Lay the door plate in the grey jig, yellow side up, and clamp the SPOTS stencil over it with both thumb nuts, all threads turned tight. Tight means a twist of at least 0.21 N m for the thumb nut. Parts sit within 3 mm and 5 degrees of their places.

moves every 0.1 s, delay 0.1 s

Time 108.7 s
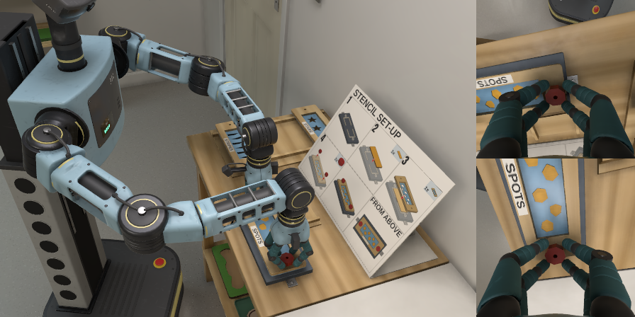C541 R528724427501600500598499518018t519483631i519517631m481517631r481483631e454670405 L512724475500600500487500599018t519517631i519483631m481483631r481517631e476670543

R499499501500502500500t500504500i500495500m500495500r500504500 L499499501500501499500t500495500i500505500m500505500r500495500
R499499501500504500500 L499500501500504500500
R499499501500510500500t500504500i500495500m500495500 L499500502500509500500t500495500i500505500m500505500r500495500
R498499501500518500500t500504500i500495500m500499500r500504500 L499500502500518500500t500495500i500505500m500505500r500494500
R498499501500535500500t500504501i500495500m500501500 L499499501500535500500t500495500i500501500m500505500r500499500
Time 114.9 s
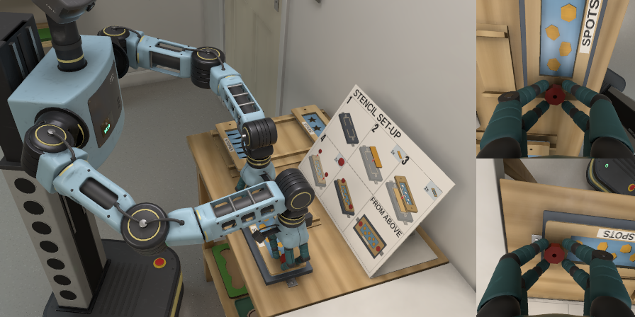C541 R528724428500600501439500580019t519482631i519517631m481517631r481483631e454677408 L511724475499600500418499442018t519517631i519483631m481483631r481517631e477664544

R499499501500426500500t500501500 L499499501500426500500
R499499501500426500500 L499499501500426500500
R499499501500427499500 L499500501500426500500
R499499501500427499500 L499500501500426500500
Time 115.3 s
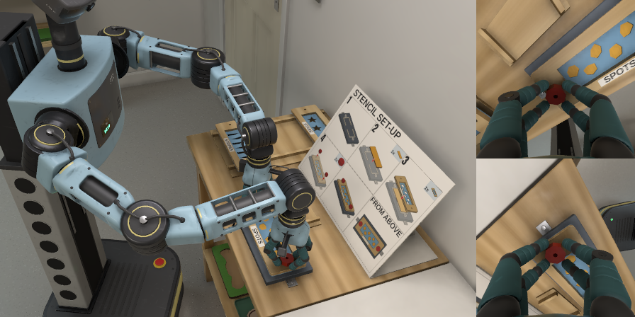C541 R528724428499600500400499510018t519483631i519517631m481517631r481483631e454675408 L511724475500600500486500401018t519517631i519483631m481483631r481517631e477664544

R498499501500426500500 L499500501500426500500
R499498501500426500500 L499499501500426500500
R499499501500426500500 L499499501500426500500
R499499501500426500500 L499499501500426500500
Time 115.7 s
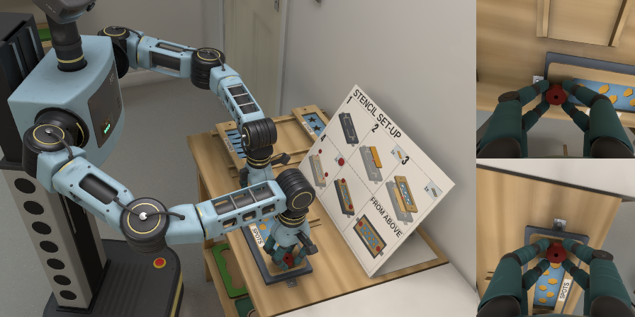C541 R528724428499600500425500434018t519483631i519518631m481517631r481483631e454673407 L511724475500600500563500422018t519517631i519483631m481483631r481517631e477665544

R499499501500426500500 L499499501500426500500
R499499501500426500500 L499499501500427500500
R499499501500426500500 L499499501500427500500
R499499501500426500500e501501502 L499499501500426500500
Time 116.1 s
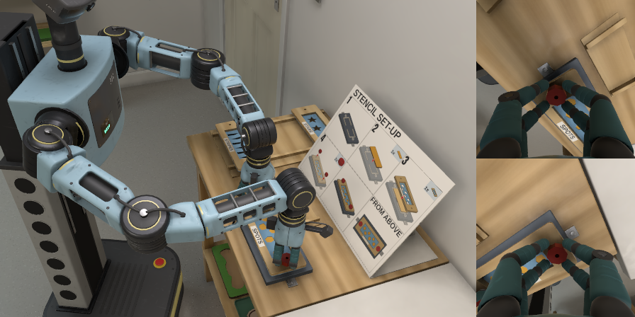C541 R528724428499600500497499400018t519483631i519517631m481517631r481483631e454672406 L511724475500600500600500493018t519517631i519483631m481483631r481517631e477665543

R499499501500426500500 L499500501500426500500
R499499501500426500500 L499500501500426500500
R499499500500426500500 L498500501500426500500e498507498
R499499500500427500500 L498499501500426500500
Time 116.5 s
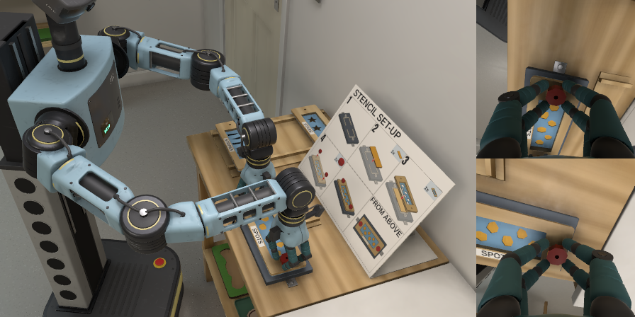C541 R528724428500600499571499430018t519483631i519517631m481517631r481483631e454671406 L511724475500600500574500568018t519517631i519483631m481483631r481517631e476666543

R499499501500427500500 L499499502500426500500
R498499501500430500500 L499499502499430500500
R498499501500449500500 L499500502500449500500
R499499501500471500500 L499500501500471500500
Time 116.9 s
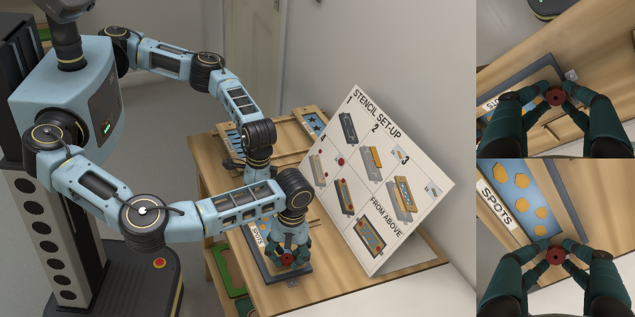C541 R528724428501600499600499501018t519483631i519517631m481517631r481483631e454670405 L511724475500600501503499600018t519517631i519483631m481483631r481517631e476668543

hold
hold
hold
hold
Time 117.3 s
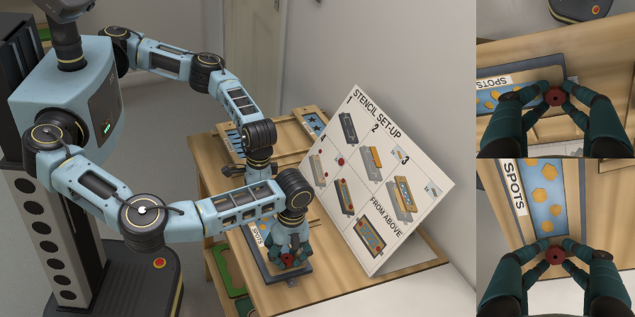C541 R528724428501600500598499518018t519483631i519517631m481517631r481483631e454670405 L511724475500600501486499599018t519517631i519483631m481483631r481517631e476668543

R499499501500501500500t500505500i500495500m500495500r500505500 L499499502499502500500t500495500i500505500m500505500r500495500
R499499501500504500500 L499499501499504500500
R499499501500510500500t500505500i500495500m500495500r500505500 L499499501500510500500t500495500i500505500m500505500r500495500
R499499501500518500500t500505500i500495500m500498500r500501500 L499499501500518500500t500495500i500505500r500495500
R498499501500535500500t500505500i500495500m500500499 L499499501500535500500t500495500i500505500m500500499r500500499
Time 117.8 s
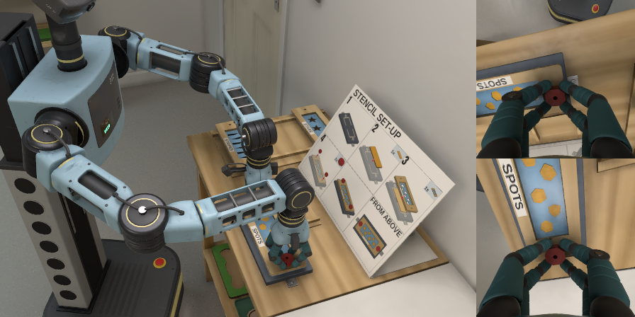C541 R528724428500600500599500512009t519488631i519513631m481514632r481486632e454670405 L511724475500600500492500600008t519512631i519487631m481487631r481514631e476667543

R498499501500552500500t500505500i500495500 L499499501500552500500t500495500i500500499m500499500
R499499502500565500500t500506500i500495500r500499500 L499500501500565500500t500498499i500504498m500504499r500494498
R499499502500571500500t500503500r500501500 L499499501500571500500t500496497i500508496m500509497r500489497
R499499501500573500500t500503498i500495497m500493498r500506498 L498499501500573500500t500493496i500514495m500514495r500485495
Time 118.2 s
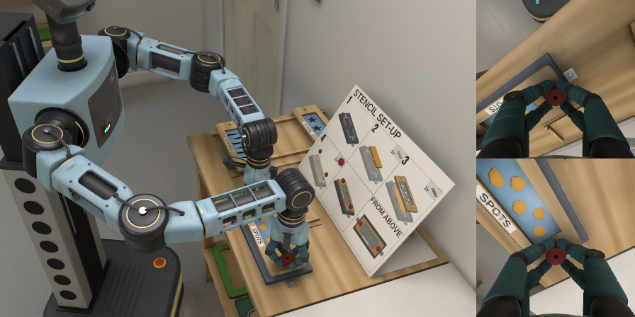C541 R528724428500600500591500458000t519493632i519509632m481516631r481487631e454671406 L512724475500600500546500589002t519508631i519489631m481488631r481513631e476667543

R498499501500573500500t500506496i500490495m500488496r500511496 L498499501500573500500i500513495m500513495r500486495
R498499501500573500500t500508495i500487493m500485494r500514494 L498499502500573500500
R498499501500573500500t500508496i500487494 L499499502500574500500
R498499501500574500500 L499499502500574500500
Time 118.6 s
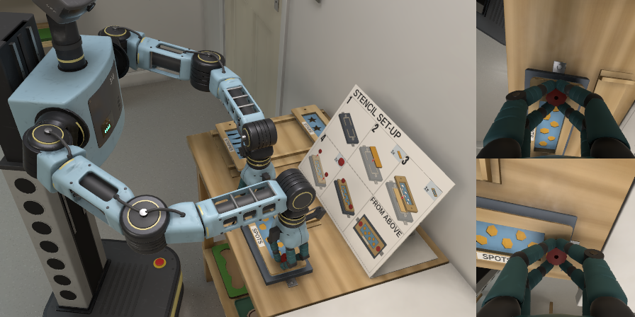C541 R528725428499600500532500405000t519495630i519507630m481512630r481490630e454672406 L511724475500600500596500528000t519507630i519493630m481491630r481510631e477666543

R498498501499574500500 L499499501500574500500
R498498502499574500500 L498499501500573500500
R498498502499573500500 L498499501499573500500
R498498502500573500500 L498499501499574500500
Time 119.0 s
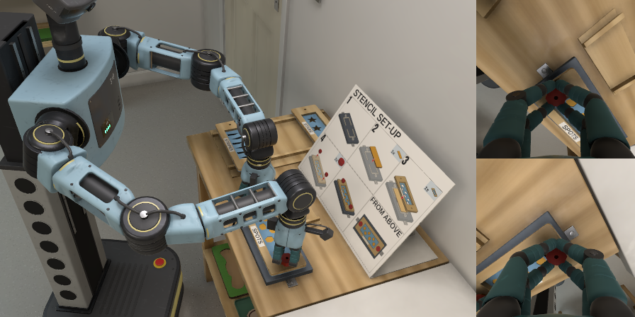C541 R528725427499600500453500412000t519496630i519506630m481512630r481491630e454673407 L512725475500600500586501449000t520506630i519493630m481491630r481510630e477665543

R498498502500573500500 L498499501499574499500
R497498503500574500500e501509505 L498499501500574499500
R497498503500574500500 L498499501500574499500
R498498503500574500500 L498499501500574500500
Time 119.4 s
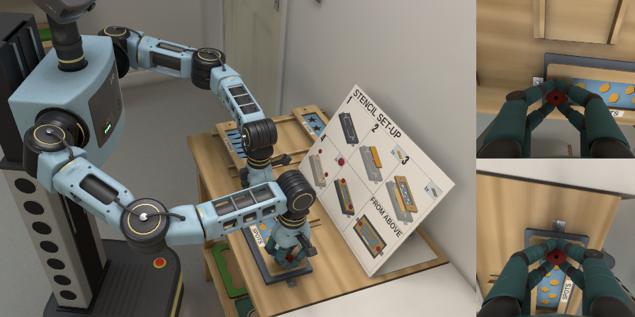C541 R528725427500600500403500474000t519496630i519506630m481511630r481491630e454675407 L512725475500600500522500402000t520506630i519493630m481492630r481509630e477664544

R498498503500573500500 L498499501500573500500
R498498503500573500500 L498499501500573500500
R498498504500573500500 L498499501500573500500
R499498504500573500500 L498499501500574500500
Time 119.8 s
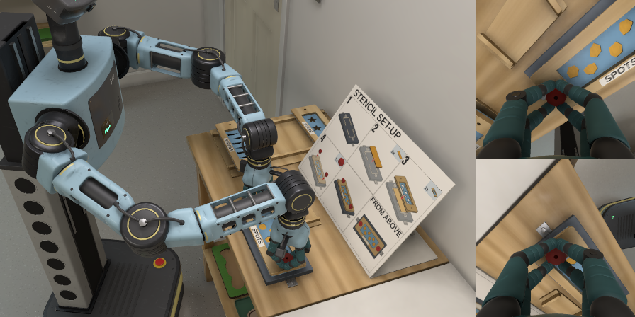C541 R528725427500600501415500552000t520496630i519506630m481511630r481490630e453677408 L512725475500600500444500417000t520506630i519493630m481492630r481509630e477664543

R499498504500574500500 L497499501500574501500
R499498503500574500500 L497499501500574501500
R499498503500574500500 L498499501500574501500
R499498503500573500500 L498499501500574500500
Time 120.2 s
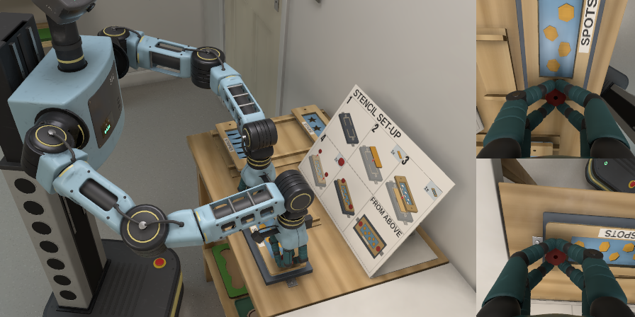C541 R527725427500600500480500598000t520495630i519506630m481511630r481490630e453679409 L512725475500600500401500484000t520506630i519492630m481491630r481509630e477663543

R499498503500573499500 L498499501500574500500
R500499503500573499500 L498499502500573500500
R500499503500570499500 L498499502500570500500
R499498502500551500500 L498499502500551500500
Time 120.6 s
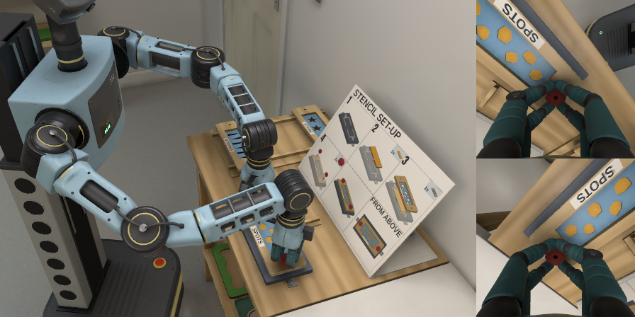C541 R527725427500600500557500582000t520496630i519505630m481510629r481490630e453681410 L512725475500600500420500560000t520506630i519492630m481491630r481509630e477663543

R499498502500529500500
hold
hold
L498499502500501500500
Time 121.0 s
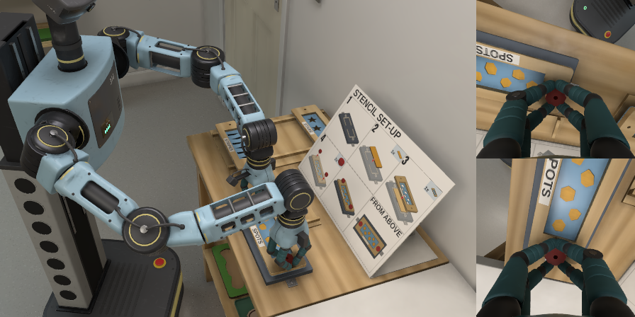C541 R527725427500600500582500558000t520496630i519505630m481510629r481490630e453682410 L512725475500600500446500584000t520506630i519492630m481491630r481509630e477663543

hold
hold
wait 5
R499498502500499500500i500491495m500491496r500511495 L498499502500498500500i500510495
R499498502501497500500t499500500i500498498m500496499r500505498 L498499502500496501500t499500500i500504498m500504498r500495498
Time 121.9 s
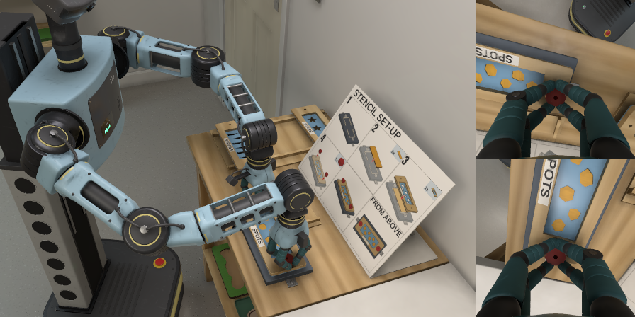C541 R527725427500600500582500557000t520496630i519505630m481510629r481490630e453682410 L512725475500600500446500584000t520506630i519492630m481491630r481509630e477663543

R499498502501492500500t499491501i500508500m500503501r500497500 L498499502500492501500t499507501i500495500m500496500r500504500
R499498502500484499500t499487501i500512501m500506501r500494501 L498499502500484500500t499511501i500491501m500492501r500508501
R499498502500467499500t499487501i500512501m500507501r500494500 L498499502500466500500t499511501i500491501m500492501r500509501
R499498502500450500500t500491500i500510501m500507501r500494500 L498499501499448500500i500491501m500493501r500508501
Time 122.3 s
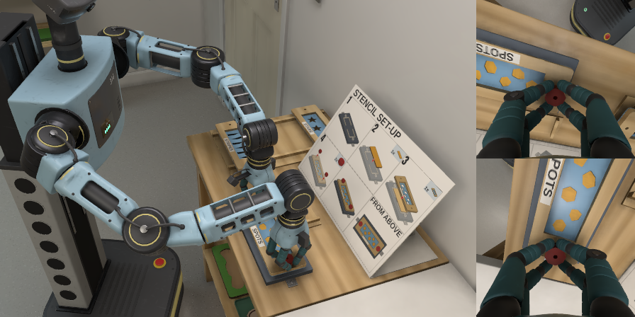C541 R528725428500600500576500565011t519486631i519513630m481513630r481486631e453681410 L511725475499600500438499578011t519514631i519487630m481487631r481513631e477663543

R499498501500438500500t500498500i500504500r500496500 L499499501499434500500t500502500i500494501r500504500
R499498500500432500500t500501500i500500501m500501500 L499499501500428500500t500499500i500498500m500499500r500501500
R499499500500431500500t500502500i500498500m500499500r500501500 L499499501500426500500i500501500m500501500r500499500
R499498500500430500500 L499499501500426500500
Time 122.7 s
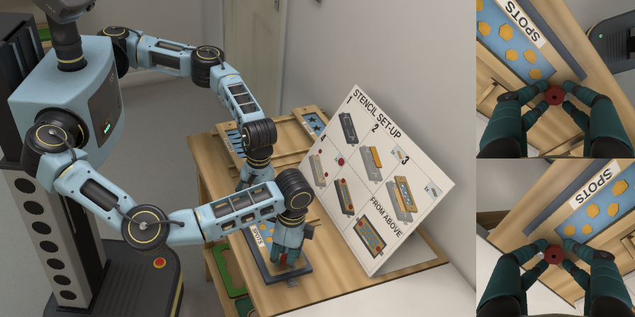C541 R528725428500600501519499598021t519482631i519519631m481518631r481481631e454679409 L511724475499600500402499520020t518518631i519481631m481482631r481518631e477663543

R499499501500430500500t500501500 L499499501500426499500i500502500
R499499501500429500500 L499499501500426499500
R499499501500429500500 L499499501500425500500
R499499501500430500500 L499499501499425500500
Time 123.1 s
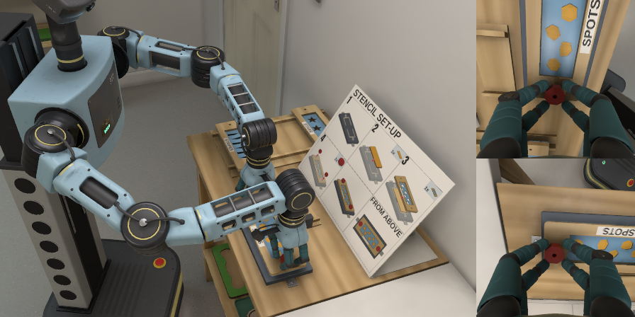C541 R528724428500600501445499583019t519483631i519518631m481517631r481483631e454676408 L511724475500600500419500442018t518517631i519483631m481483631r481517631e477663543

R499499501500430499500 L499500501499425500500
R499498501500430499500 L499500501500426500500
R499499501500429499500 L499500501500426500500
R499499500500429500500 L498499501500426500500
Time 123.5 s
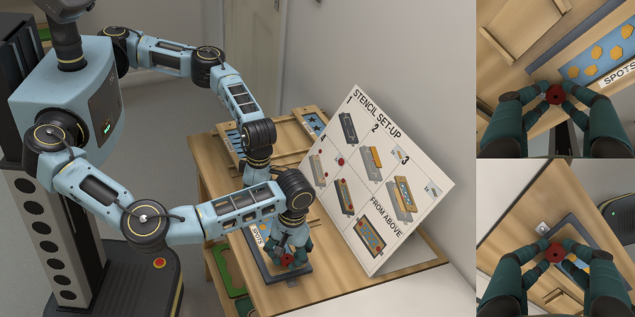C541 R528724428500600500402500520019t519483631i519518631m481517631r481483631e454675407 L511724475500600500488500401018t518517631i519483631m481483631r481517631e477664543

R499499501500430500500 L498499501500425500500
R499498501500430500500 L499499501500425500500
R498499501500430500500 L499500501500425500500
R499499501500429500500 L499500501500426500500
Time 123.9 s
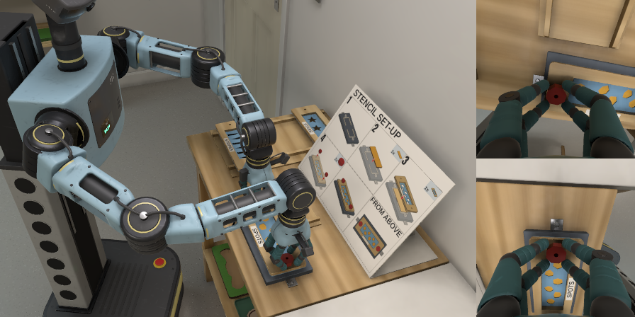C541 R528724428499600500416499446019t519483631i519518631m481517631r481483631e454673407 L511724475500600500565500424018t518517631i519483631m481483631r481517631e477664543

R499499501500429499500 L499499501500426500500
R499499501500430499500 L499499502500426500500
R499499501500430499500 L499499502500425500500
R499499500500430500500 L499499501500425500500
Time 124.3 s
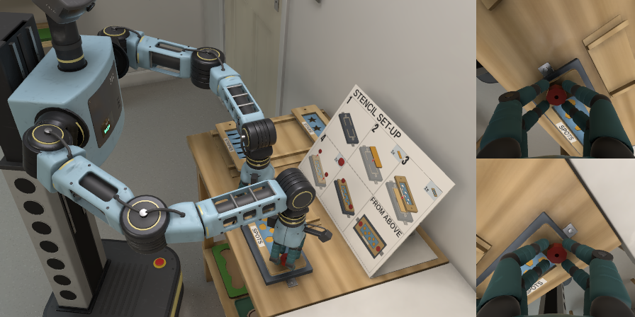C541 R528724428500600500479500402019t519483631i519518631m481517631r481483631e454672406 L511724475500600500600500496018t518517631i519483631m481483631r481517631e477664543

R499499501500430500500 L499499501500425500500
R499499501500430500500 L499499501500425500500
R499499501500429500500 L499499501500426500500
R499499501500429500500 L499500501500429500500
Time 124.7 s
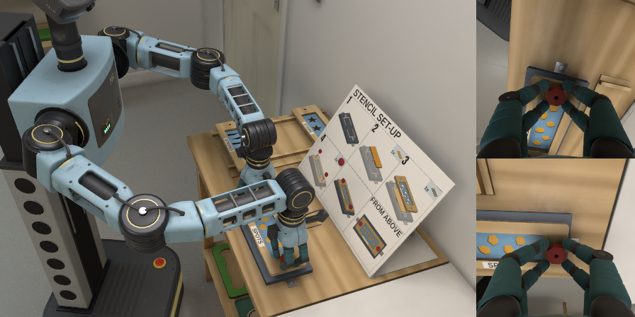C541 R528724428500600500554500416019t519483631i519518631m481517631r481483631e454670406 L511724475500600501570500571018t518517631i519483631m481483631r481517631e477665543

R499499501500429500500 L499500501499449500500
R499499501500433500500 L499500502499471500500
R499498501500451500500 L499499502
L499499501500496500500
